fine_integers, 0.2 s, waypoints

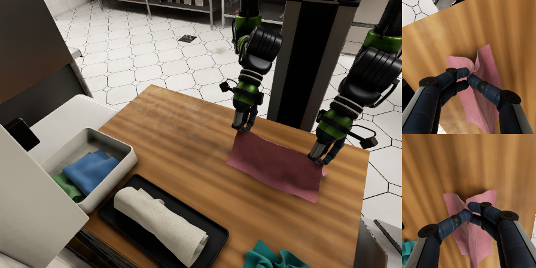R 485 -61 93, 9 1 -100, -99 11 -9, 0, tips 0 -5 141, 12 6 144, -12 7 144. L 505 158 94, 6 1 -100, 90 -44 5, 0, tips 0 7 142, 12 -8 145, -12 -7 144. Base. Camera 961 110 600, -57 -39 -72, -49 87 -7
48509,-6053,9312,-20418,22848,-747,0,0,-520,14133,1152,635,14361,-1151,671,14405,50458,15847,9376,26438,16544,851,0,0,682,14179,1152,-793,14465,-1151,-684,14397,0,0,0

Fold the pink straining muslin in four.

47867,-7741,12450,-18890,23530,-931,0,0,1133,13212,1151,-712,13742,-1152,-761,13683,52422,13771,12602,27782,14169,1223,0,0,-1130,13185,1151,789,13727,-1151,724,13722,-1,9,3
